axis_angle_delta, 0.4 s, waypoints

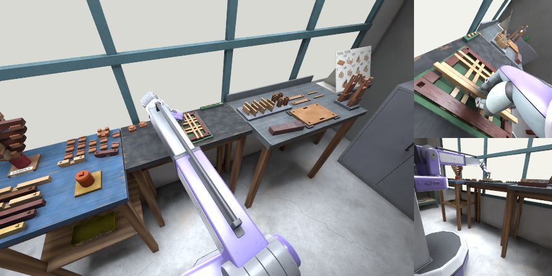R 801 -21 867, 2 -2 -100, -1 -100 2, 7, tips 15 36 121, 23 57 122, 6 58 123, -8 29 65, -17 31 56. Base. Camera 32 138 1487, 67 -30 -68, -41 -91 0

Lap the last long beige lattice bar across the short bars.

position: -0.1 0.0 -1.0; rotation: -0.51 -0.61 -0.61 0.1; gripper: 0.0; thumb: 0.1 1.2 -0.4; index: -0.1 -0.5 -0.1; middle: 0.0 -0.6 -0.2; ring: 0.0 0.0 -0.2; little: 0.1 0.0 0.1
base: 0.0 0.0 0.0
